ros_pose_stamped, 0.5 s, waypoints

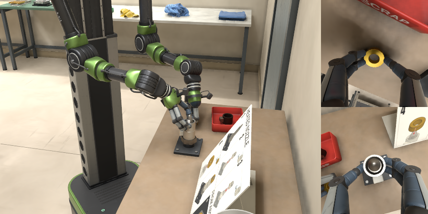R 616 87 113, 51 34 -79, 55 -84 -1, 38, tips 0 -28 145, 12 27 145, -12 27 145. L 474 218 19, -7 2 -100, 93 -37 -7, 39, tips 0 29 145, 12 -28 147, -12 -27 146. Base. Camera 1539 -621 765, -76 47 -45, 54 84 -1
right_pose: {position: {x: 0.6159, y: 0.0873, z: 0.1130}, orientation: {x: -0.907, y: -0.268, z: -0.311, w: 0.097}}
right_gripper: {position: 0.0378}
right_thumb: {thumb_x: 0.0000, thumb_y: -0.0279, thumb_z: 0.1451}
right_index: {index_x: 0.0115, index_y: 0.0266, index_z: 0.1454}
right_middle: {middle_x: -0.0115, middle_y: 0.0275, middle_z: 0.1454}
left_pose: {position: {x: 0.4741, y: 0.2184, z: 0.0191}, orientation: {x: -0.827, y: -0.562, z: 0.022, w: 0.027}}
left_gripper: {position: 0.0390}
left_thumb: {thumb_x: 0.0000, thumb_y: 0.0287, thumb_z: 0.1452}
left_index: {index_x: 0.0115, index_y: -0.0275, index_z: 0.1467}
left_middle: {middle_x: -0.0115, middle_y: -0.0272, middle_z: 0.1465}
base: {forward: 0.0000, left: 0.0000, turn_left: 0.000}

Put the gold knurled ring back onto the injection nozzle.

right_pose: {position: {x: 0.6161, y: 0.0874, z: 0.1117}, orientation: {x: -0.905, y: -0.273, z: -0.311, w: 0.099}}
right_gripper: {position: 0.0232}
right_thumb: {thumb_x: 0.0000, thumb_y: 0.0020, thumb_z: 0.1332}
right_index: {index_x: 0.0115, index_y: 0.0002, index_z: 0.1355}
right_middle: {middle_x: -0.0115, middle_y: 0.0007, middle_z: 0.1357}
left_pose: {position: {x: 0.4741, y: 0.2184, z: 0.0511}, orientation: {x: -0.830, y: -0.557, z: 0.018, w: 0.028}}
left_gripper: {position: 0.0213}
left_thumb: {thumb_x: 0.0000, thumb_y: -0.0043, thumb_z: 0.1302}
left_index: {index_x: 0.0115, index_y: -0.0007, index_z: 0.1366}
left_middle: {middle_x: -0.0115, middle_y: -0.0022, middle_z: 0.1375}
base: {forward: 0.0000, left: 0.0001, turn_left: 0.000}
